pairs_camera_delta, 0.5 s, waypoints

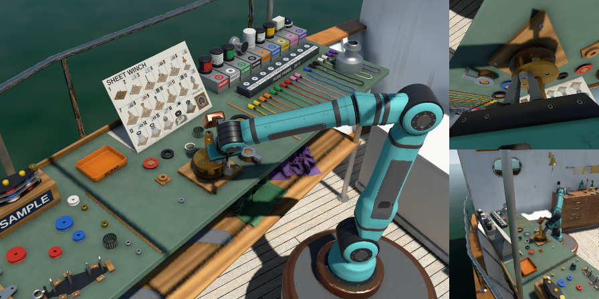R -18 33 1641, -17 33 93, -94 23 -26, 17. Base. Camera 1168, 0 -77 -64

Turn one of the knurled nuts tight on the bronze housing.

position x=-2 y=+0 z=+1 rotation rx=+0.4 ry=+38.6 rz=+32.5 grip=-17 | base forward=+0 left=+0 turn_left=+0.0
